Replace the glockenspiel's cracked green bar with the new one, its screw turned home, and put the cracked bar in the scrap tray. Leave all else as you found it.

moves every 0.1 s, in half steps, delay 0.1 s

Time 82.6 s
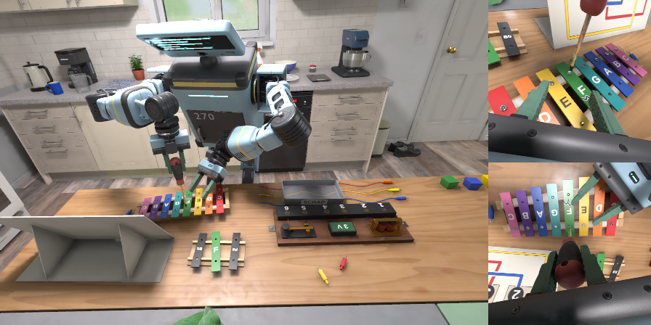C532 R440612415501600498596500529032e374567457 L448645425447554435423500563060e532578420

R502502501500540500500e503492500
R502502501500568500500
R503500500500594500500
R503502500500606500500
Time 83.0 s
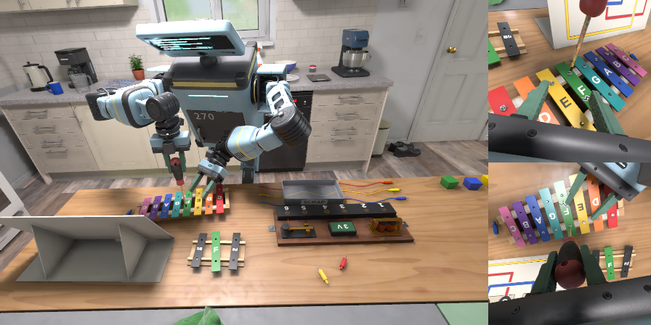C532 R440612415500600497600500491032e375565457 L448645425447554435423500563060e532578420

R503502500500610500500
R501500498500610497500
R501500498500610497500
R501500498500610500500
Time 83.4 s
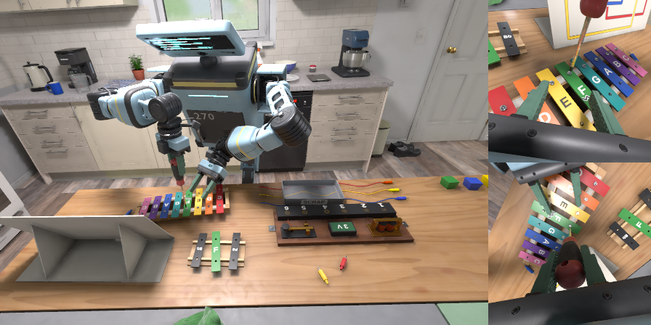C532 R441612415498600498562499421032e376565456 L448645425447554435423500563060e532578420

R503502500500610500500
R504500498500610500500
R502500497500608500500e504488501
R500500497498608499500
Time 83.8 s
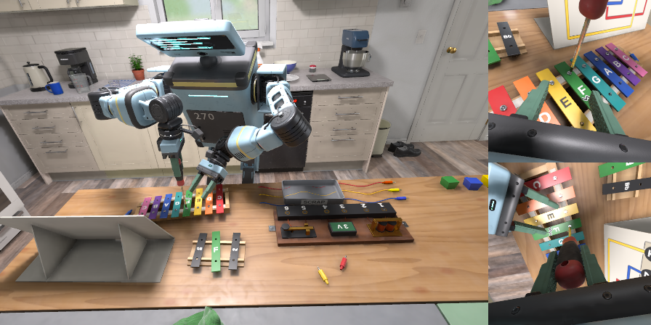C532 R441613415497600500494500400032e377565456 L448645425447554435423500563060e532578420

R498502496498610499500
R497502498501610498500
R500500497500610500500
R500500497500610500500
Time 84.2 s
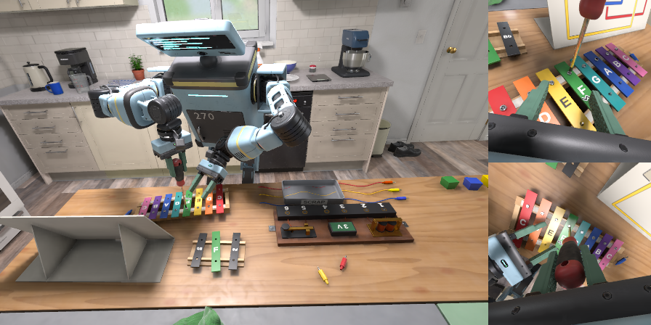C532 R441613414498600502417500444032e377563456 L448645425447555435423500563060e532578420

R498502499500610500500
R496502499500610500500
R497500500500610500500
R497498500500610500500
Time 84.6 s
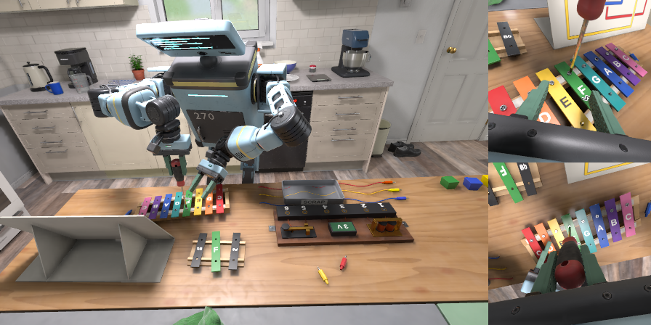C532 R441613414499600502401499512032e377563456 L448645425447554435423500563060e532578420

R497498500500610500500
R497500500500610500500
R499500502500604500500e495486504
R499500502500580500500
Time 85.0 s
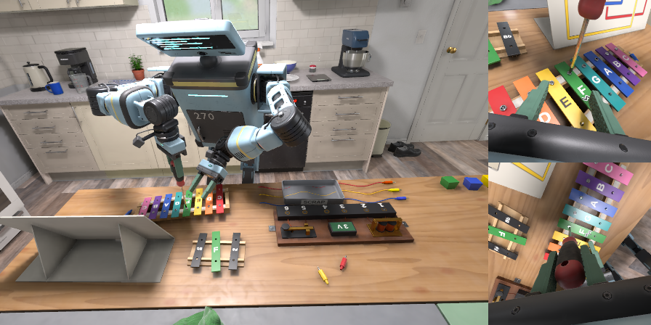C532 R440613414501600502450499586032e375561457 L448645425447554435423500563060e532578420

R499500502500552500500
R500506500500526500500
R500514500500506500500
R500512500500482500500
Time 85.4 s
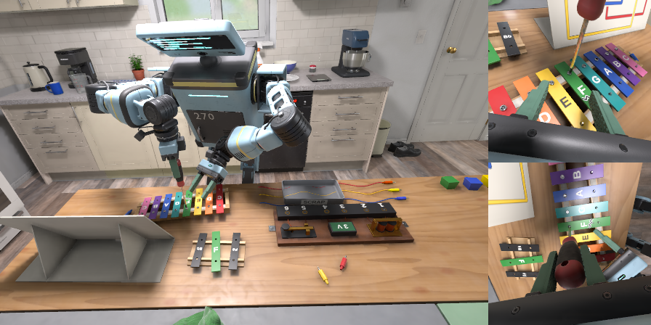C532 R440614414502600501481499598032e375560457 L448645425447554435423500563060e532578420

R500508500500458500500
R501508498500426500500
R501508498502402501500
R503508500502390501500
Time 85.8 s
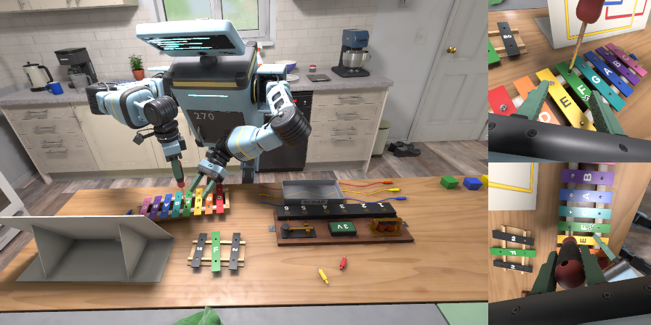C532 R440614414501600501445500583032e376562457 L448645425447554435423500563060e532578420

R503508500500386500500
R502508501500386500500
R502508501502388501500
R502508501502388501500
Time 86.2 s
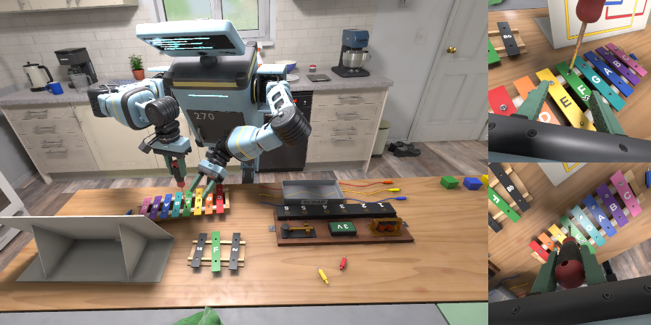C532 R441614414500600502403500526032e376563456 L448645425447554435423500563060e532578420

R502508501502386501500
R500508503502386501500
R500508503502388501500e500502500
R500508503502388501500e500502500
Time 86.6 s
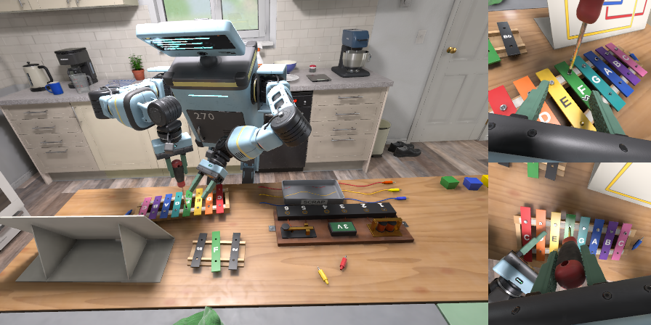C532 R441614414498600502416499446032e377564456 L448645425447554435423500563060e532578420

R499508504502386501500e497506500
R498508503500386500500e494506501
R498508503502388501500
R499508502502388501500
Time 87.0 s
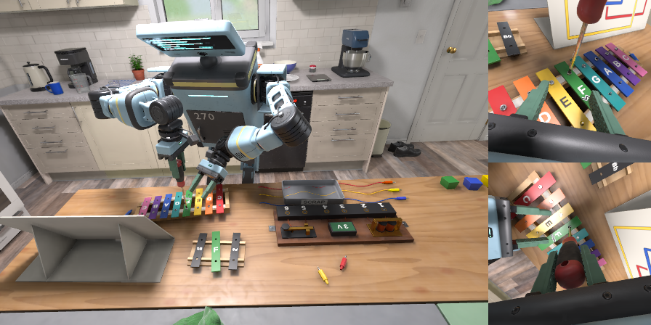C532 R441614415498600499493499400032e377564456 L448645425447554435423500563060e532578420

R498508503502386501500
R496508502500386500500
R496508502500388500500
R497508500502388501500
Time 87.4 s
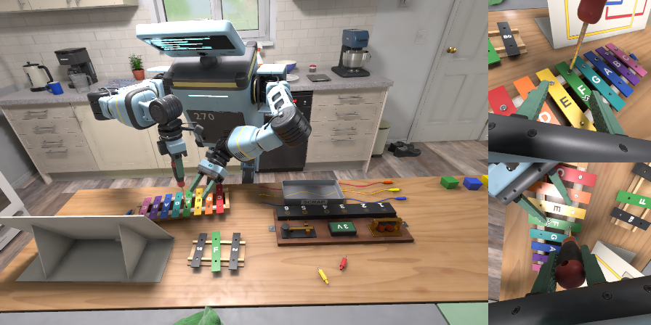C532 R441614415499600498561499420032e375566456 L448645425447554435423500563060e532578420

R497508498502386501500
R497508498502386501500
R496508499500392500500e493502503
R497508500500414500500
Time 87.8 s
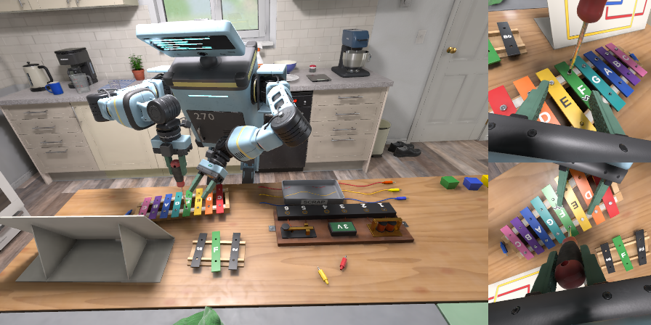C532 R440614415500600498600500501032e374567457 L448645425447554435423500563060e532578420

R498508499500442500500
R500498500500478500500
R500488500500504500500
R500486500500510500500
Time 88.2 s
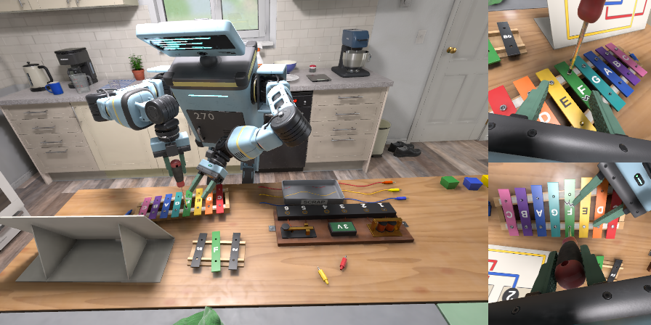C532 R440613415501600498595499532032e374566457 L448646425447555435423500563060e532578420

hold
hold
hold
R502500501500516500500
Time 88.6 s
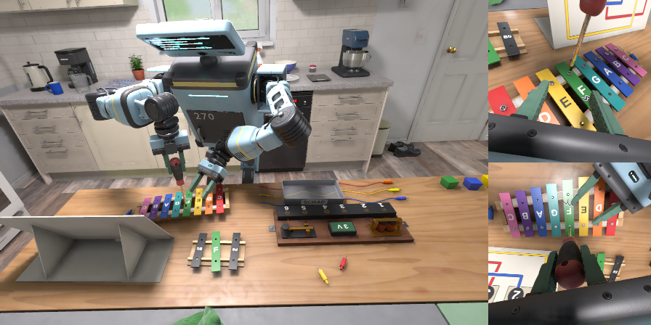C532 R440612415501600498596499529032e374566457 L448645425447554435423500563060e532578420

R502500501500538500500
R502500501500568500500
R503500500500594500500
R503500500500606500500
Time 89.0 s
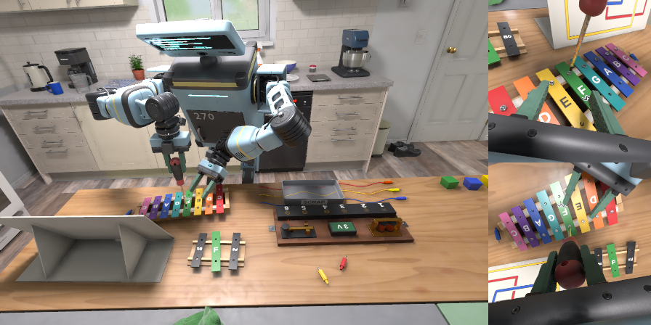C532 R440612415500600498598500481032e375565457 L448645425447554435423500563060e532578420

R503502500501610498500
R501502498501610498500
R501500498500610500500
R501498498500610500500
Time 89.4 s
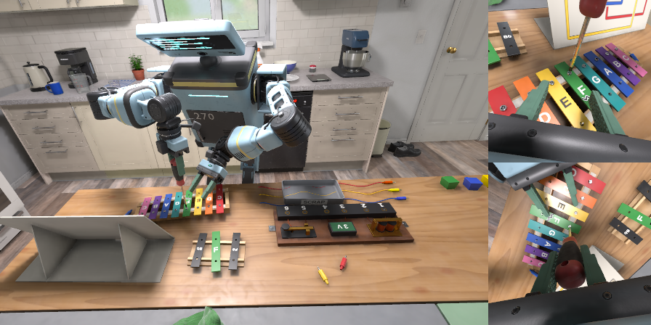C532 R441612415499600499562500421032e376565457 L448645425447554435423500563060e532578420

R503500500498608499500e506486499
R503502500498608499500
R501500498500610500500
R500500497501610498500
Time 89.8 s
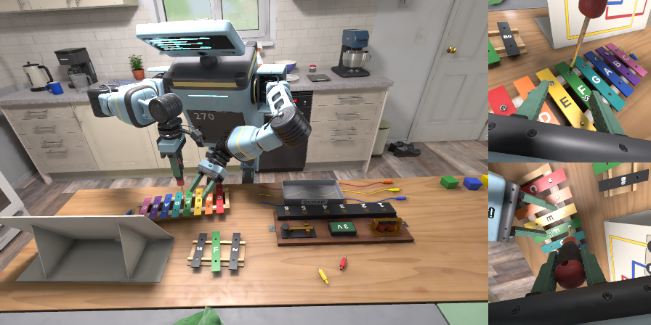C532 R441612415498600500475499403032e377563456 L448645425447554435423500563060e532578420

R500500497500610500500
R500500497500610500500
R500500497498610499500
R498502499498610499500
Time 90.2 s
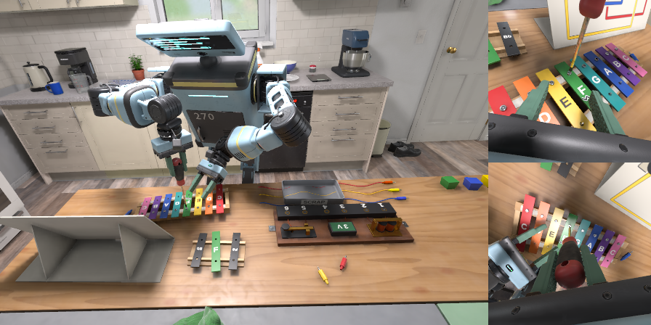C532 R441612414498600501412499452032e377562456 L448645425447554435423500563060e532578420

R498502499500610500500
R498500499500608500500
R498498499500608500500
R497500500500610500500
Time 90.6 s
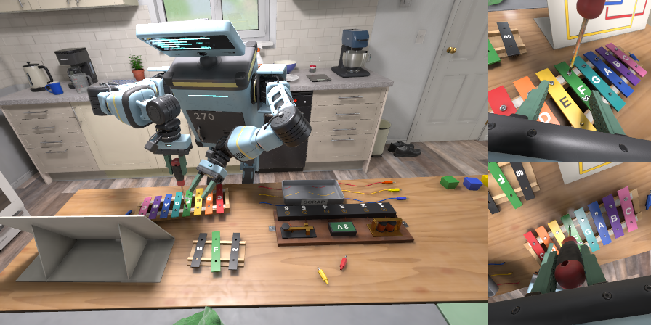C532 R441613414499600501402499521032e377561456 L448645425447554435423500563060e532578420

R497500500501610498500e495486504
R497500500501610498500
R497498500500606500500
R499500502500582500500
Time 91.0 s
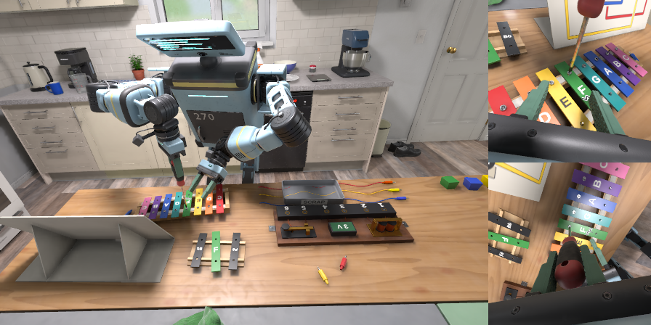C532 R440613414501600501458499591032e376559457 L448645425447554435423500563060e532578420

R499500502500552500500
R500508500500526500500
R500514500500506500500
R500510500500482500500
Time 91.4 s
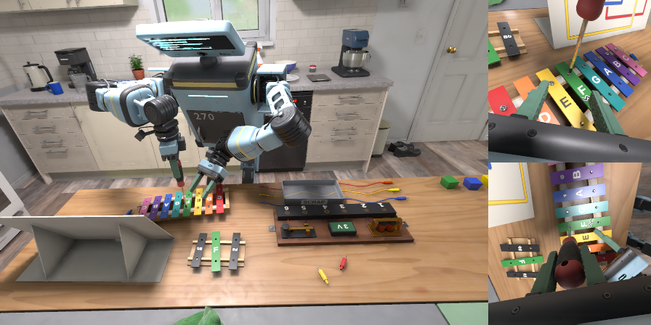C532 R440614414501600501481499598032e375558458 L448645425447554435423500563060e532578420

R501508498500456500500
R501506498500426500500
R501506498500402500500
R503506500500390500500
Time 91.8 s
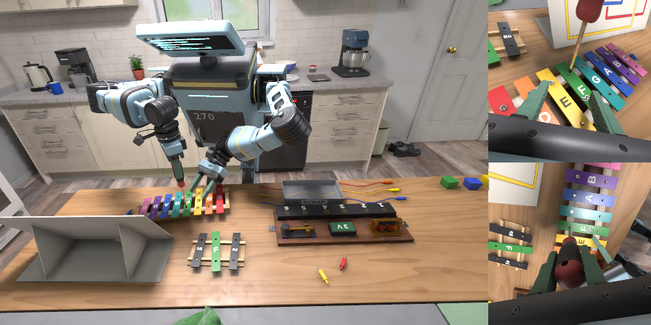C532 R440614414501600501444499583032e376560457 L448645425447554435423500563060e532578420

R503506500500388500500
R503506500500386500500
R503506500500386500500
R502506501500388500500
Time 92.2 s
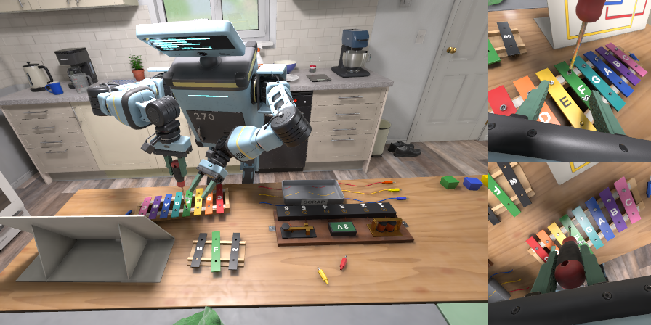C532 R441614414499600502400499505032e377562456 L448645425447554435423500563060e532578420

R502506501500388500500e504504498
R502506501500386500500
R502506501500386500500
R500506503500388500500
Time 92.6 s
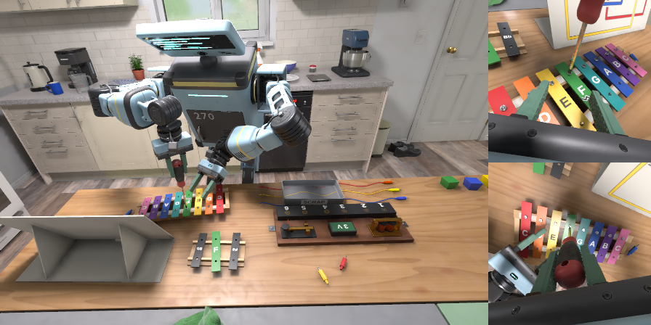C532 R441614414498600501429499430032e377563456 L448645425447554435423500563060e532578420

R500506503500388500500
R499506502500386500500
R499506502500386500500
R499506502500388500500
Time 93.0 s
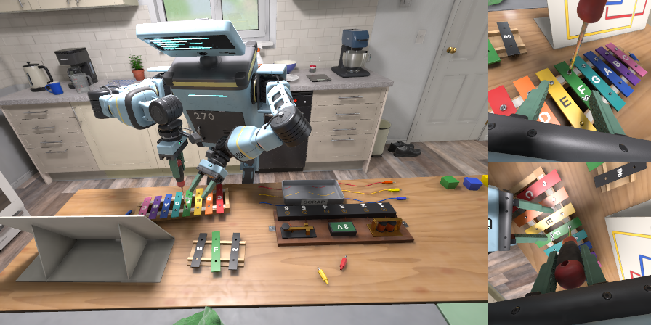C532 R441614415498600499504499400032e376564456 L448645425447554435423500563060e532578420

R499508502502388501500e493504503
R497508500502386501500e493502503
R497508500500386500500
R497508500500386500500
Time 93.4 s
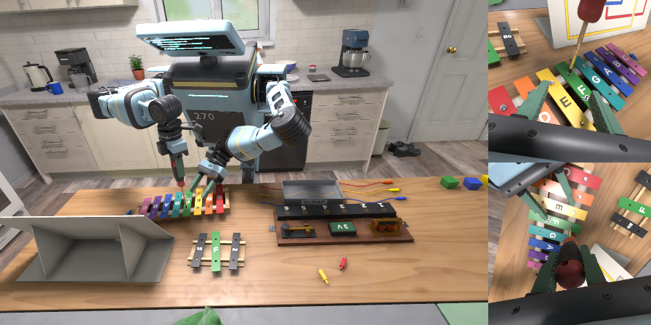C532 R441614415499600498569500427032e376564456 L448645425447554435423500563060e532578420

R497508500502388501500
R498508499502388501500
R497508498502392501500
R497508498500412500500
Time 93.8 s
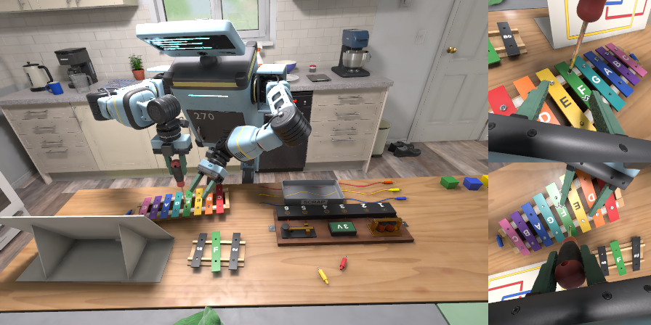C532 R440614415500600498600500501032e375566457 L448645425447554435423500563060e532578420

R498506499500440500500
R500496500500478500500
R500486500500506500500
R500484500500510500500
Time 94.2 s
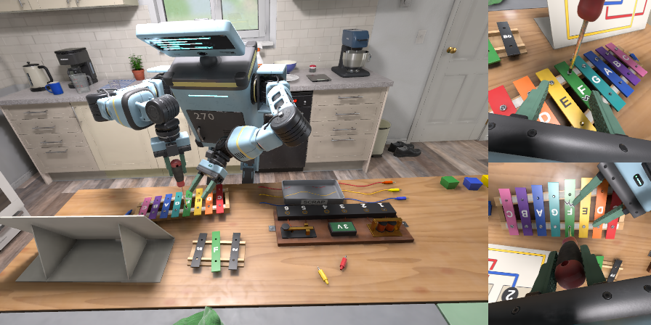C532 R440612415501600498595500531032e374566457 L448646425447555435423500563060e532578420

hold
hold
hold
R500500500500518500500
R500502500500540500500
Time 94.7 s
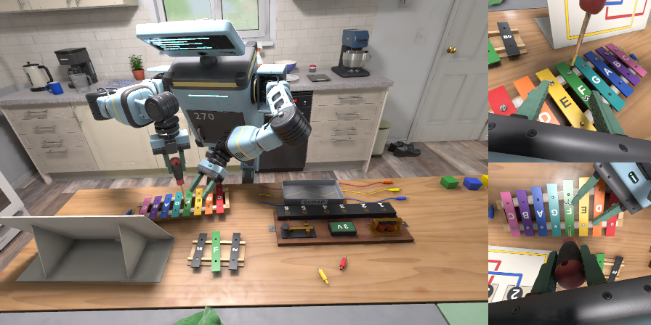C532 R440612415501600498596500528032e374565457 L448645425447554435423500563060e532578420

R502502501500570500500
R502502501500594500500e502486501
R502500501500606500500
R503500500500610500500
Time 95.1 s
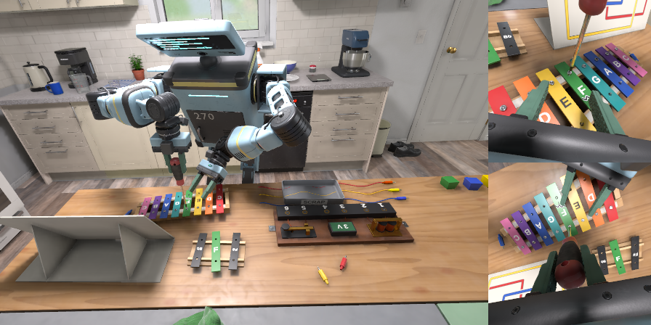C532 R440612415500600498598500482032e375564457 L448645425447554435423500563060e532578420

R503502500500610500500
R501502498498610499500
R501500498498610499500
R501500498500610500500
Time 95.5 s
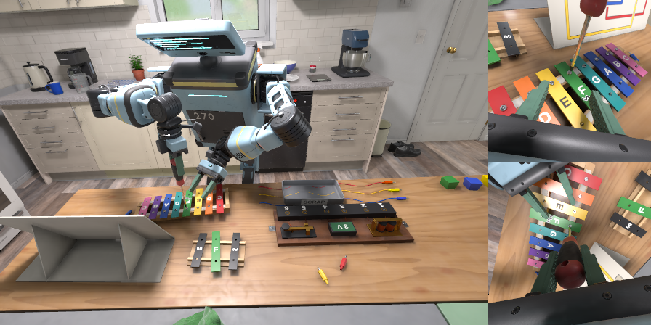C532 R441612415498600499545500410032e376563457 L448645425447554435423500563060e532578420

R501500498500610500500
R502500497500610500500
R501500498500610500500
R500502497500610500500
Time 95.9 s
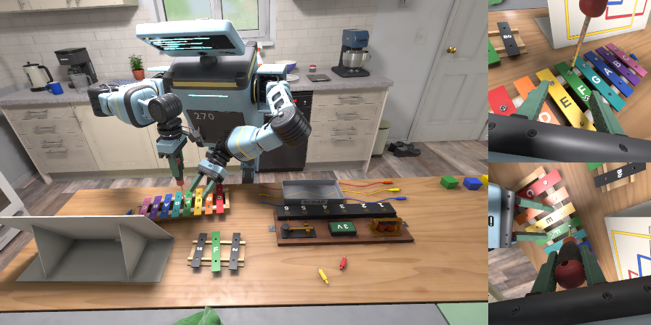C532 R441612414498600501465500406032e377562456 L448645425447554435423500563060e532578420

R500502497498610499500
R498502499498610499500e496492502
R497500498500610500500
R497500498501610498500
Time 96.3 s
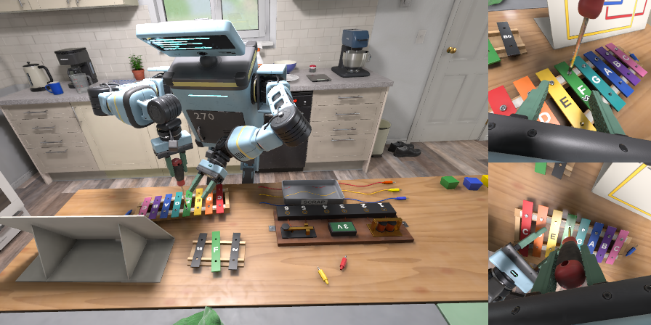C532 R441613414499600501412499453032e377561456 L448646425447555435423500563060e532578420

R498500499500610500500
R497500500500610500500
R499500502500608500500e494486505
R497500500500608500500
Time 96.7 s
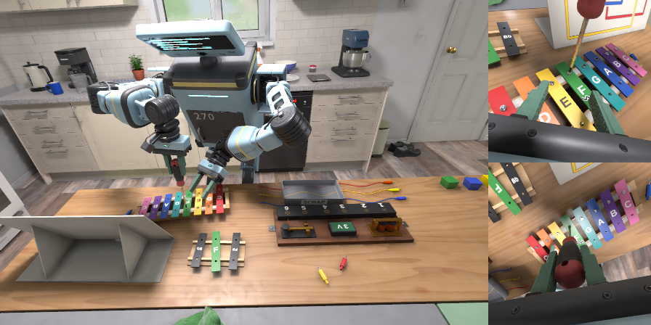C532 R440613414500600502409500542032e376559457 L448645425447554435423500563060e532578420

R497500500500610500500
R499500502501606498500
R499498502501582498500
R499500502502552501500
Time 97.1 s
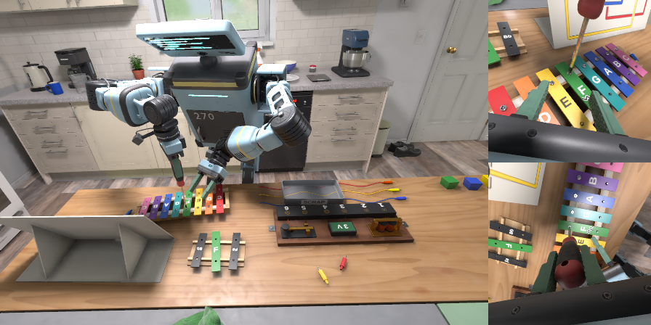C532 R440613414502600501465500594032e375557458 L448645425447554435423500563060e532578420

R500508500500526500500
R500514500500506500500
R498510499500482500500
R500510500500458500500
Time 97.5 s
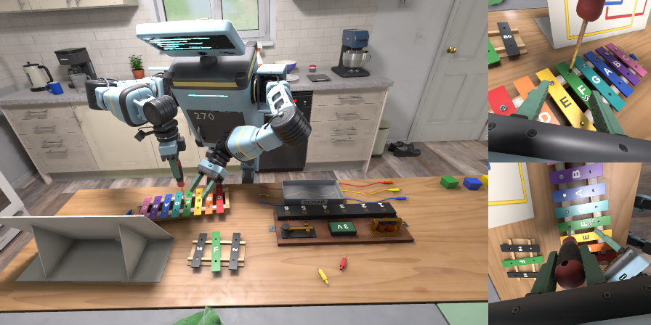C532 R440613414502600501481500598032e375557458 L448645425447554435423500563060e532578420

R501510498500426500500
R501508498500400500500
R501508498500390500500
R503508500500388500500
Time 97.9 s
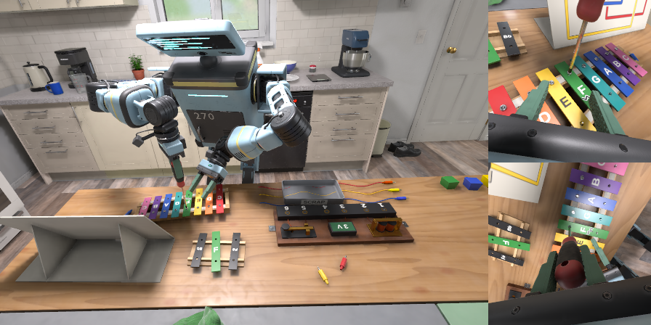C532 R440614414501600502437500577032e375559457 L448645425447554435423500563060e532578420

R503508500500386500500e508506496
R503508500500386500500
R502508501500388500500
R502508501500388500500
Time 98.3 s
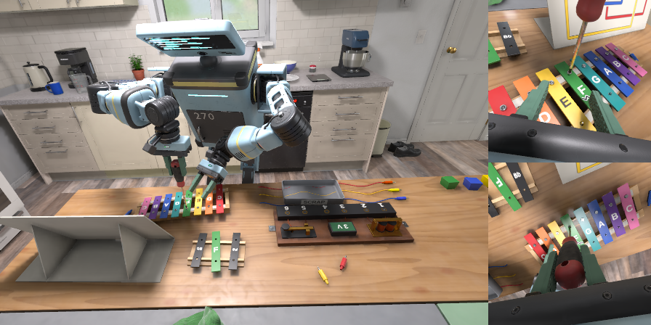C532 R441614414500600502400500506032e377560457 L448645425447554435423500563060e532578420

R502508501500386500500
R500508503500386500500
R500508503500388500500
R500508503500388500500
